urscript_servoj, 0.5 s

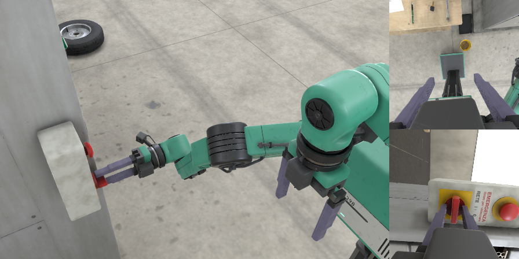R joints 100 15 144 91 163 93 -56, 555 -492 1119, 100 1 2, -2 0 100, 30. L joints 143 7 -84 80 142 -107 84, 327 -54 1378, 0 0 -100, 0 -100 0, 80. Torso joints 878. Camera 648 163 1902, -35 -62 -70, -87 49 1
servoj([1.7403, 0.2597, 2.5187, 1.5948, 2.8376, 1.6262, -0.9801]) # right
rq_move(159) # right
servoj([2.4918, 0.1293, -1.4713, 1.3921, 2.4722, -1.8759, 1.4607]) # left
rq_move(0) # left
set_torso([0.878])

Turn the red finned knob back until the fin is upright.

servoj([1.7462, 0.2545, 2.5196, 1.6028, 2.8426, 1.6209, -0.9804]) # right
rq_move(255) # right
servoj([2.4916, 0.1284, -1.4713, 1.3911, 2.4721, -1.8762, 1.4605]) # left
